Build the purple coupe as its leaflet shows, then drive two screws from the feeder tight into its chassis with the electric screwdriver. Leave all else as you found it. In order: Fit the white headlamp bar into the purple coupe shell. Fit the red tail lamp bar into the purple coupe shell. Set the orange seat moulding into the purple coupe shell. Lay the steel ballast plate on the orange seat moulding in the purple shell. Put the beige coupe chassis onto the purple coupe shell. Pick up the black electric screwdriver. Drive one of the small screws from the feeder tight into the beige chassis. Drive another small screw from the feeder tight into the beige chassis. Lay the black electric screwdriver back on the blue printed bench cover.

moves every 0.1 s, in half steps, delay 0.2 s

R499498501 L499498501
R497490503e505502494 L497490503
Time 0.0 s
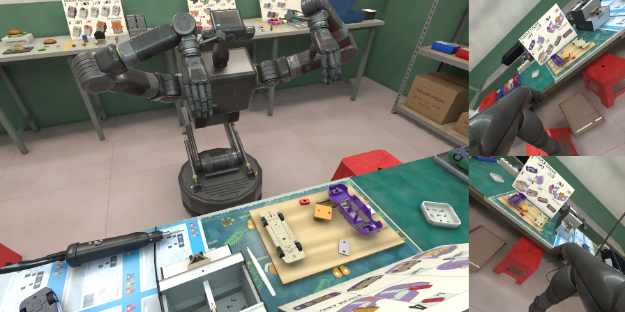C539 R477593429500600500530500405096t515488623i521606624m504606625r487607622l472604602e396569435 L573585467500600500469500595096t515512623i521394624m504394625r487393622l472396602e615583530

R496476507499500499500e511500488 L496474507499500499500e501492484
R497458509e512488490 L495456509e499480480
R497446509497500500500e514478494 L496446507497500500500e498470479
R497438506e515470498 L497438506e494462483
R499448501e509472503 L497448503e494464489
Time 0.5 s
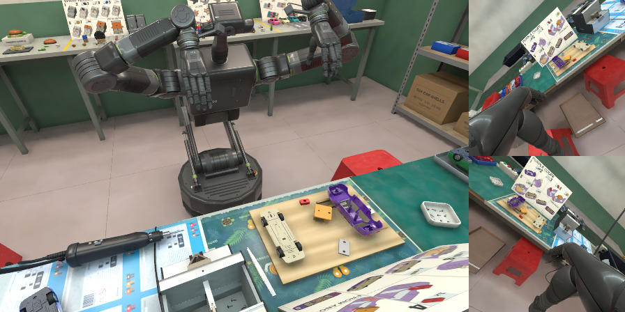C539 R476587430501600500530499405096t515488623i521606624m504606625r487607622l472604602e397568434 L572579468500600499470501595096t515512623i521394624m504394625r487393622l472396602e615580528

R499466499500500500500e502478504 L500466500e496470496
R499466499e499474507 L499466499e496468502
R499462501e499470510 L497462500e496464504
R499462501e500470508 L499460501e493466499
R499462499e500470508 L499462499e494468497
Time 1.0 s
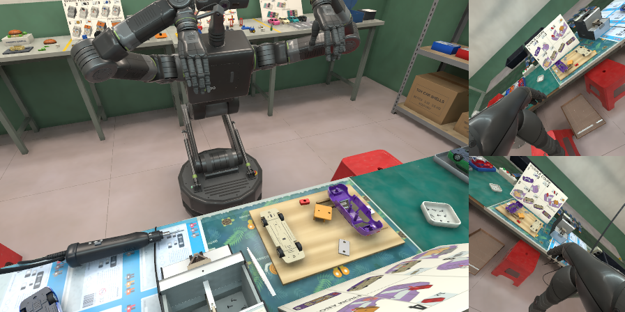C539 R476576430500600499530499405096t515488623i521606624m504606625r487607622l472604602e399560435 L572568468500600499469501595096t515512623i521394624m504394625r487393622l472396602e613571527

R500462497e500470508 L500462497501500499500e493468496
R500468497503500500500e502472507 L500466497e494472495
R500480497e500482506 L500478494503500500500e494482495
R498494496e501496501 L500494494e497496494
Le498502496
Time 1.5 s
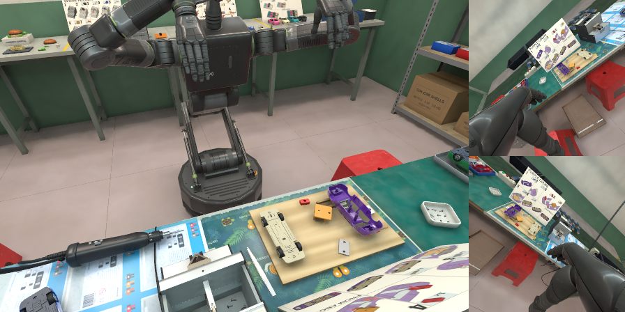C539 R477566429500600500530500405096t515488623i521606624m504606625r487607622l472604602e399552437 L572558467500600500470500595096t515512623i521394624m504394625r487393622l472396602e612562526

hold
R499496501
hold
B501500500
B506498500
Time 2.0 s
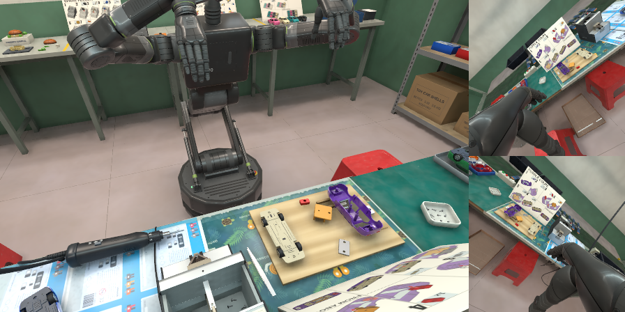C539 R477566428500600500530500405096t515488623i521606624m504606625r487607622l472604602e399552438 L573558467500600501470499595096t515512623i521394624m504394625r487393622l472396602e611562525

B516496500
B527493500
B538491499
B547489499
B554487499
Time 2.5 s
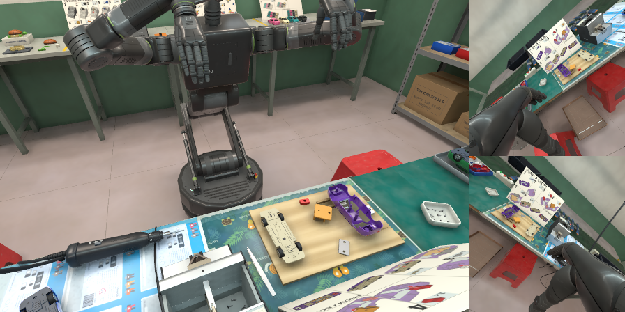C539 R477566421500600500530500405096t515488623i521606624m504606625r487607622l472604602e400552432 L573558460500600500470500595096t515512623i521394624m504394625r487393622l472396602e612562519

B559486499
B562485499
B562485499
B561485499
B558486499
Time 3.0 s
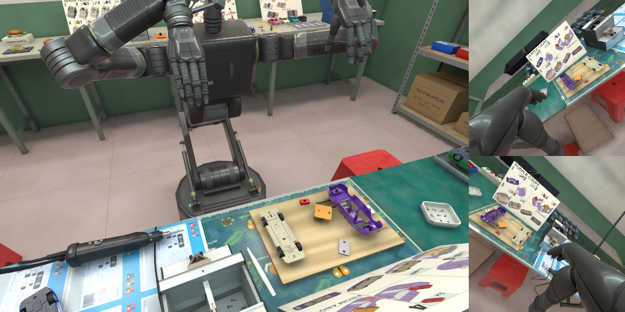C539 R479566390500600500530500405096t515488623i521606624m504606625r487607622l472604602e401552403 L575558428500600501470500595096t515512623i521394624m504394625r487393622l472396602e614562490

B553487499
B546489499
B537491499
B526494499
B515497500
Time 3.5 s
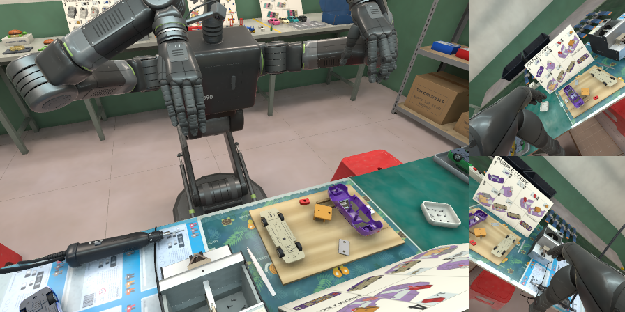C539 R480566361500600500529500404096t515488623i521606624m504606625r487607622l472604602e403551374 L576558399500600501470499596096t515512623i521394624m504394625r487393622l472396602e615562460

hold
hold
hold
hold
hold
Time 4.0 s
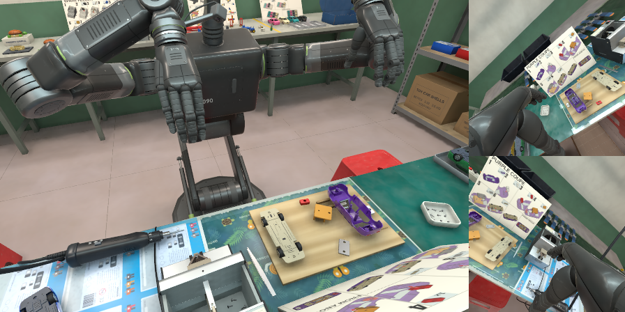C539 R481565357500600500529500404096t515488623i521606624m504606625r487607622l472604602e403551366 L577558394500600500470500596096t515512623i521394624m504394625r487393622l472396602e616562452

hold
hold
hold
hold
L499498501i499500500m500513500r500505501
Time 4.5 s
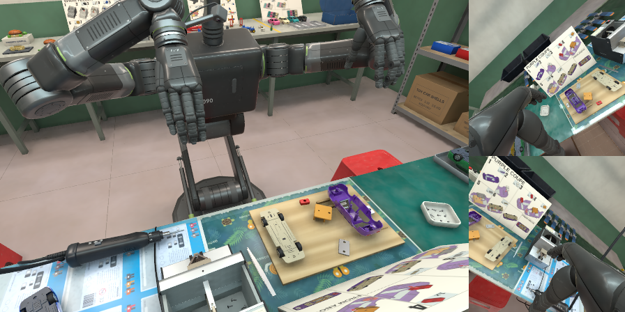C539 R481566356500600500529500404096t515488623i521606624m504606625r487607622l472604602e403551366 L577558393500600501470499596096t515512623i521394624m504394625r487393622l472396602e616562452

Li497500500m500539491r500528499l501515506
Li495500500m501556468r501560478l505546502
Li495500500m502545454r502557452l507562477
Lm502521461r504532448l506545454
Lr502506468l503516461
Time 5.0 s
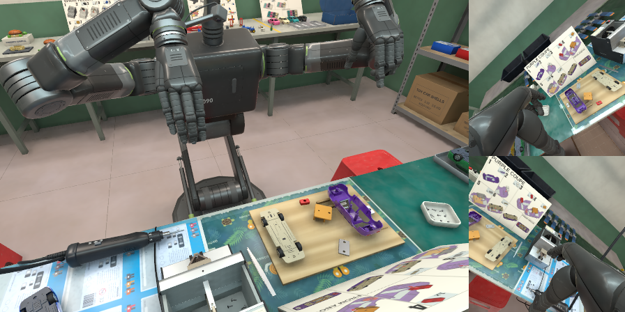C539 R481566356500600500529500404096t515488623i521606624m504606625r487607622l472604602e403551366 L577558393500600500470500596077t515512623i517395624m505446604r486443610l474431608e616562452

Lr500500489l500501479
Ll501500496
Ll501500498
L500510494t500495502i500511502l501499498e502502507
L504530484t500489502i500517502e505502521
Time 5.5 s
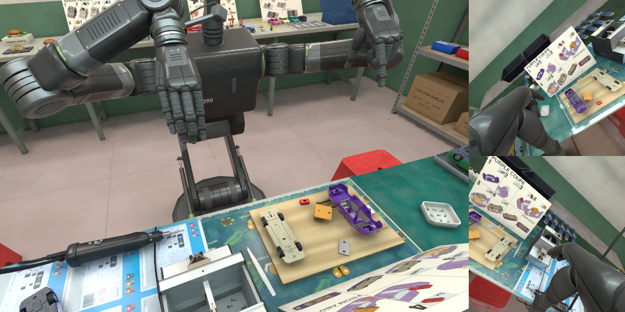C539 R481566356500600500529500404096t515488623i521606624m504606625r487607622l472604602e403551366 L577558393500600500470500596072t515512623i515395624m506457575r490460566l479462562e616562452

L508552474t500489501i500515501e510506536
R499500501 L513572463t500488500i500511500e510520531
L514580456t500490500i500511500
L514586456t500489500i500511500
L514584456t500489500i500511500
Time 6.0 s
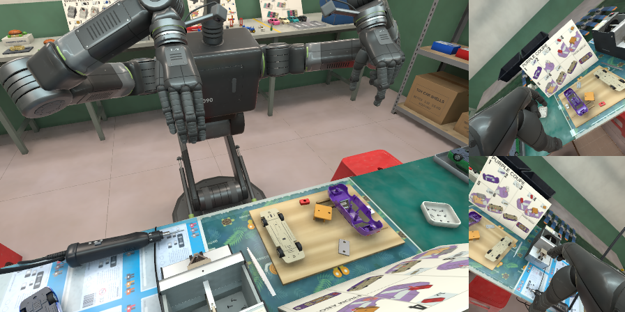C539 R481566356500600500529500404096t515488623i521606624m504606625r487607622l472604602e403551366 L579571387500600501470499595047t515497625i515415626m506457575r490460566l479461560e618564457

L514584456t500490500i500505500
L514584456t500491500i500504500
L514584456t500500499i500505499
L513584454t501489498i502516497m500500498r500499498l500500498
L514584456t500497500i500501500m499500500r500499500l500501500
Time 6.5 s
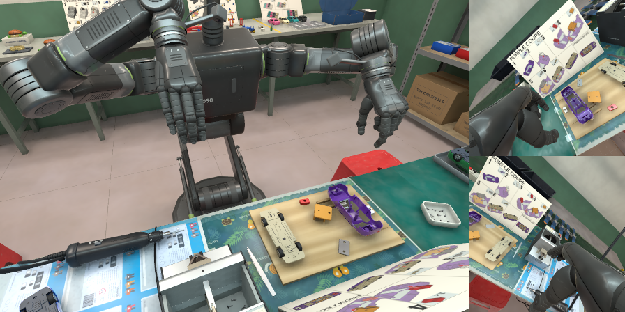C539 R481566356500600500529500404096t515488623i521606624m504606625r487607622l472604602e403551366 L584593375500600501470499596026t515482625i515427626m506457574r490460566l479461560e618573458

L514584456t500500501
L514584456t499501501i499492501m500500501r500500501l500500501
L510574460
L508554471
L505530483
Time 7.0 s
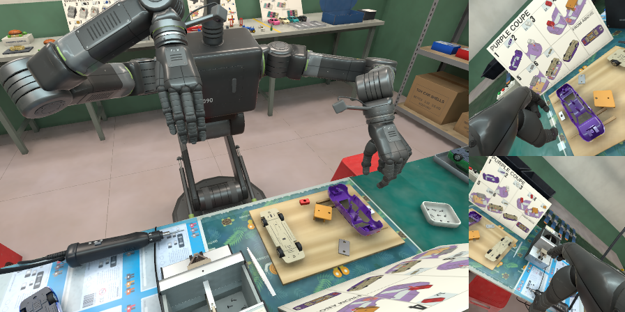C539 R481566356500600500529500404096t515488623i521606624m504606625r487607622l472604602e403551366 L588616363500600501471499596022t515480625i515429625m506457574r490459566l479461560e617582455

L503516491
L498506496
L499500499
hold
hold
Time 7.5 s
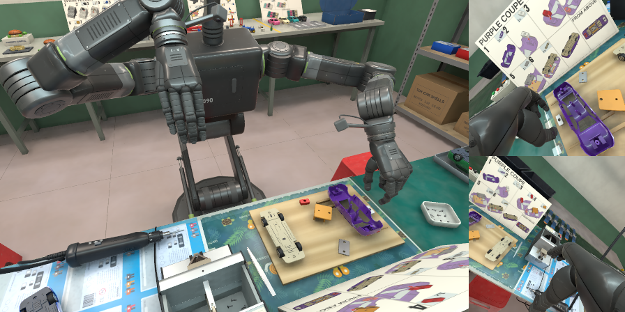C539 R481566356500600500529500404096t515488623i521606624m504606625r487607622l472604602e403551366 L589623359500600501470500596021t515479625i515428625m506457574r490459566l479461560e617585453

hold
hold
hold
L497494503
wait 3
L494516500
L491534497
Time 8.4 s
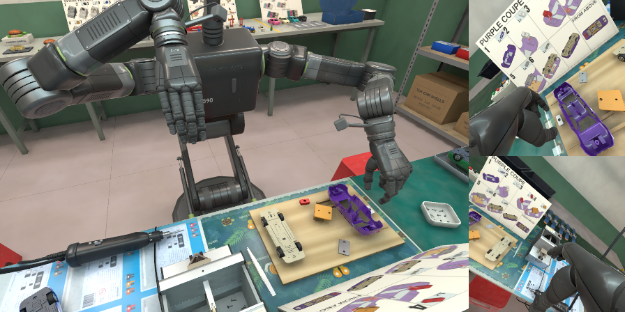C539 R481566356500600500529500404096t515488623i521606624m504606625r487607622l472604602e403551366 L589623359500600500470500596021t515479625i515428625m506457574r490459566l479461560e617585453

L493544499
L497542500
L500532500
L499522501e501502501
L499512501
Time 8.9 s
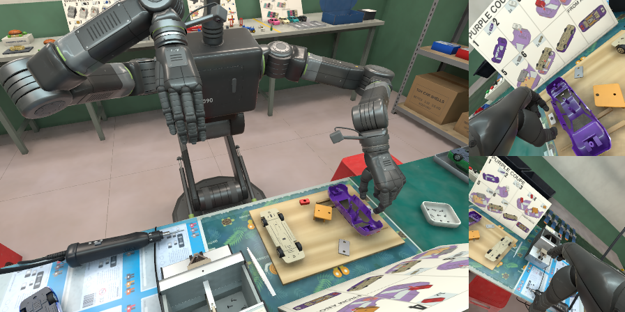C539 R481566356500600500529500404096t515488623i521606624m504606625r487607622l472604602e403551366 L588632359500600501470499596021t515479625i515428625m506457574r490459566l479461560e616588453

L499504501
hold
Lt500495500i500502500
L499498501t500493500i500504500
Lt500493500
Lt500494500i500504500
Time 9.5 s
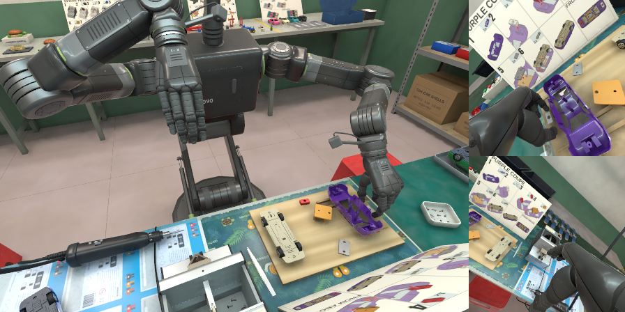C539 R481566356500600500529500404096t515488623i521606624m504606625r487607622l472604602e403552366 L588635358500600500470500596020t515477625i515428625m506457574r490459566l479461560e616589453

Lt500495500i500504500
Lt500498500i500504500
Lt500496498i500503499l500500499
Lt500494498i500505499m500500497r500500497l501500497
hold
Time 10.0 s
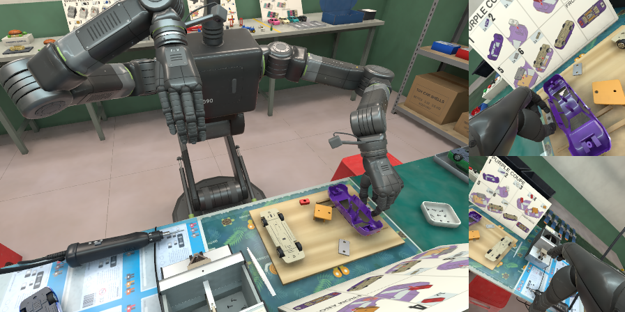C539 R481566356500600500529500404096t515488623i521606624m504606625r487607622l472604602e403552366 L588635358500600500470500596011t515470625i515433626m506457574r490459566l479461560e616589453

Lt501494499i501506499m500500497r500500497l501500497
Lm500500497r500500497l500500498
Lm500500497l500499498
Lm500500497r500499497l500499498
hold
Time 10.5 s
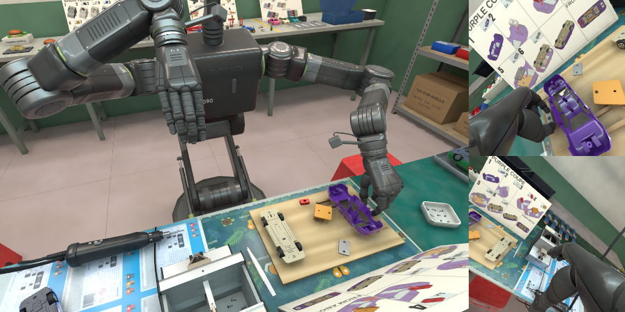C539 R481566356500600500529500404096t515488623i521606624m504606625r487607622l472604602e403552366 L588635358500600500470500596009t515469624i516433626m506457570r490460562l479461556e616589453

hold
Lm500499499
hold
L499500501
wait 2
L499474501500510500500
L497448500500518500500
L493434504497526500500t500495499
L486438509499532501500i500502499l500499499
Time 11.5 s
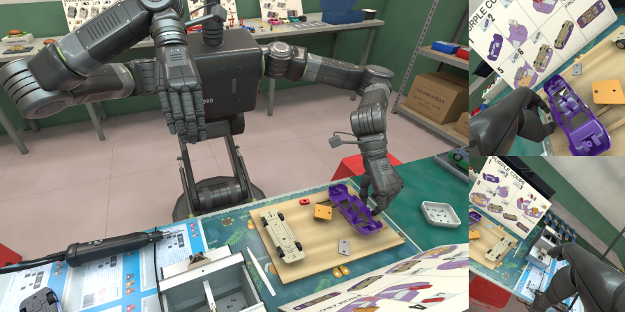C539 R481566356500600500529500404096t515488623i521606624m504606625r487607622l472604602e403552366 L588634359500600501471499596009t515469624i516433626m506456567r490459560l479460554e616588453

L485456510500536500500t499502501i499498501m500501508r500501507l500501506
L492480506500524500500t499500501i499500501
Lt499499501
Lt500496500i500504500
Lt500496500i500504500
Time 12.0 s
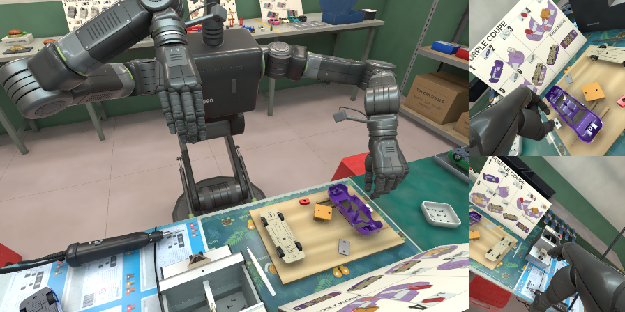C539 R481566356500600500529500404096t515488623i521606624m504606625r487607622l472604602e403552366 L586621360500600500498500600002t515464624i516437625m507457573r490460565l479461558e617584456

Lt500496500i500504500
Lt500496500i501505500
L499496501t500504500i500499500
L501492501500492500500t500513500i499492500
L504488501500482500500t500518500i499486500
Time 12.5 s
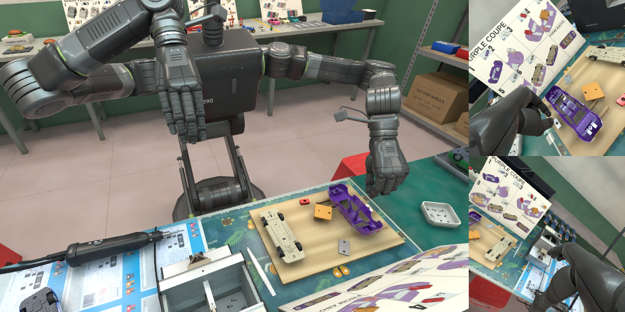C539 R481566356500600500529500404096t515488623i521606624m504606625r487607622l472604602e403552366 L586621360500600500498500600000t515459624i516442625m507457575r490460566l479461560e617584456

L506494500499476499500t500515500i499488500
L506504500499476499500
L504508501500480500500i500497500
L503508503500486500500
L500504503501492499500
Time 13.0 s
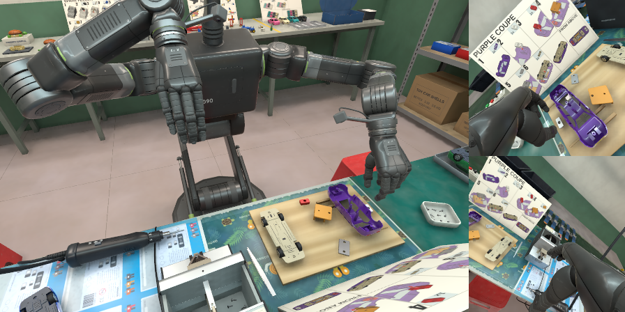C539 R481566356500600500529500404096t515488623i521606624m504606625r487607622l472604602e403552366 L587621360500600499483501599019t515477624i515429625m507457575r490460566l479461560e617584455

L500502503501496499500
L500498500500498500500
hold
hold
hold
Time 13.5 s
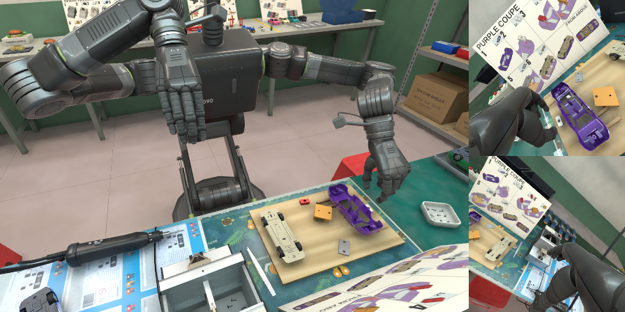C539 R481566356500600500529500404096t515488623i521606624m504606625r487607622l472604602e403552366 L588623360500600500476500597021t515478624i515428625m507457575r490460566l479461560e617585454

L496516502
L496536502
L496548502
L499542501
L499532501
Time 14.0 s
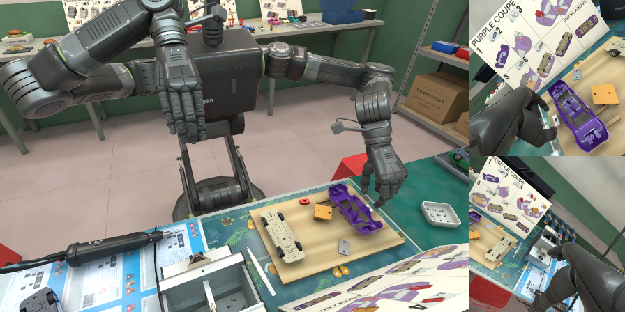C539 R481566356500600500529500404096t515488623i521606624m504606625r487607622l472604602e403552366 L588628360500600500476500597021t515478624i515428625m507457575r490460566l479461560e617586455

L499522501
L499512501
L499506501
hold
hold
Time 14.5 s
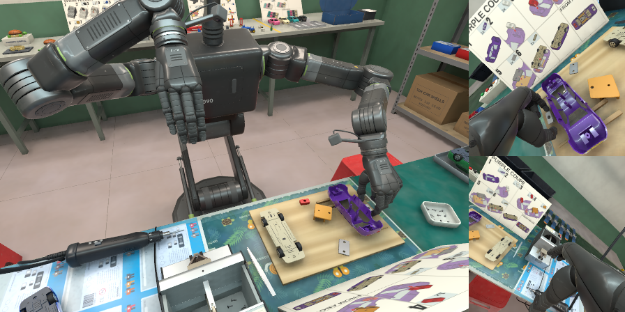C539 R481566356500600500529500404096t515488623i521606624m504606625r487607622l472604602e403552366 L588635360500600500476500597021t515478624i515428625m507457575r490460566l479461560e617589455

Lt500496500i500503500
Lt500494500i500505500
Li500505500
Lt500495500i500505500
Lt500496500i500505500
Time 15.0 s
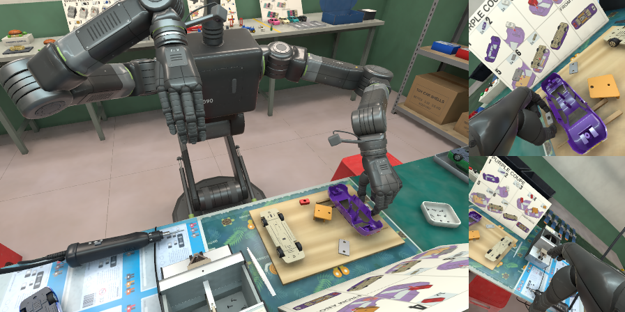C539 R481566356500600500529500404096t515488623i521606624m504606625r487607622l472604602e403552366 L588635360500600500476500597015t515474624i515432626m507457575r490460566l479461560e617589455

Lt500499500i500501500
Lt500496499i500505499m500500498r500500498l500500499
Lt501495498i501506498m500500497r500500497l501500497
Lt501493498i501508498m500500497
Lm500500497r500500497l501500497
Lt500493499m500500497r500500497
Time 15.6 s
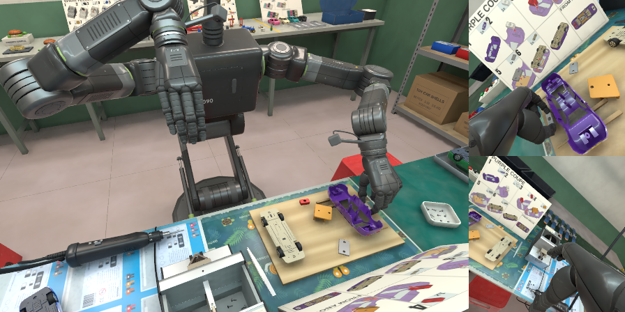C539 R481566356500600500529500404096t515488623i521606624m504606625r487607622l472604602e403552366 L588635360500600500476500597011t515472624i515435625m507456572r490460564l479461558e617589455

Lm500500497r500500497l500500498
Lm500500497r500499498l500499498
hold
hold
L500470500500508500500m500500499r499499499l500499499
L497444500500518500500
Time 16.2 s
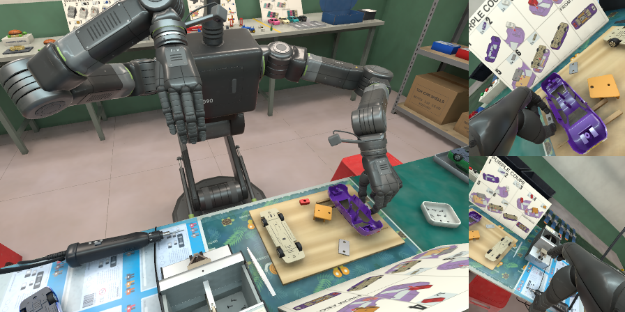C539 R481566356500600500529500404096t515488623i521606624m504606625r487607622l472604602e403552366 L588635360500600500476500597011t515472625i515435625m507456567r491459560l479460554e617589455

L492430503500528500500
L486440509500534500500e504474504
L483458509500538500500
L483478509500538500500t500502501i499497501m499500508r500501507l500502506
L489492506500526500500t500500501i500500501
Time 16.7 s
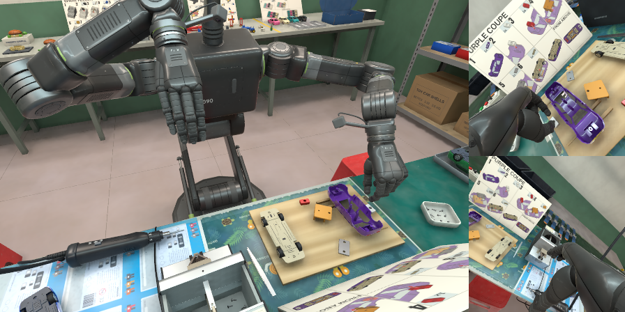C539 R481566356500600500529500404096t515488623i521606624m504606625r487607622l472604602e403552366 L586624360500600500494500600002t515466623i516441624m507456566r490458559l478459553e617585456

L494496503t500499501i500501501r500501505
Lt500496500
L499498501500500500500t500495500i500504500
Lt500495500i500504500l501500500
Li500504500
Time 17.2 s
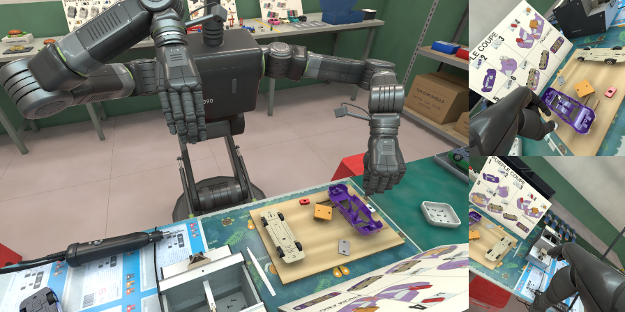C539 R481566356500600500529500404096t515488623i521606624m504606625r487607622l472604602e403552366 L584621361500600500513500599001t515465624i516441625m506456574r490460566l478461559e618584457

Lt500502500i500499500
L500496500500494500500t500510500i499491500
L504494498500486500500t500515500i499485500
L506494497500478500500t500514500i499486500
L508494497500472500500
